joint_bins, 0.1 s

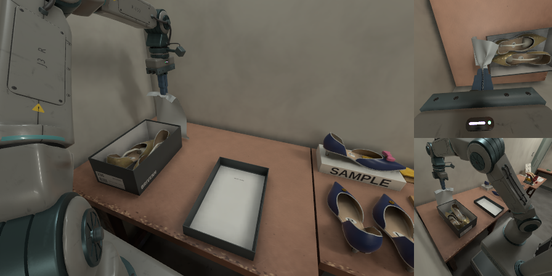R joints -47 42 -43 72 28 77 92, 608 234 222, 0 0 -100, -100 -6 0, 2. Torso joints 459. Base. Camera 43 -219 449, 77 37 -52, 44 -90 1

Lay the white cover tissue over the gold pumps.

119 120 127 149 126 115 128 2 128 128 128 128
